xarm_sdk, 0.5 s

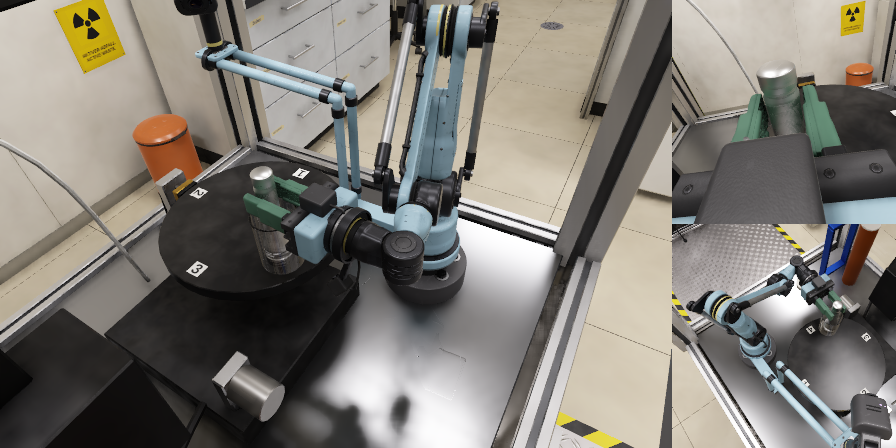R 232 -147 315, -5 -100 1, -100 5 0, 36. Camera 556 212 694, -58 -44 -68, -54 84 -8
arm.set_servo_cartesian([231.8, -147.1, 315.4, -6.5, -89.5, 93.4])
arm.set_gripper_position(328)

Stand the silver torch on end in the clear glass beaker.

arm.set_servo_cartesian([231.4, -147.0, 327.1, -1.1, -89.6, 88.0])
arm.set_gripper_position(562)
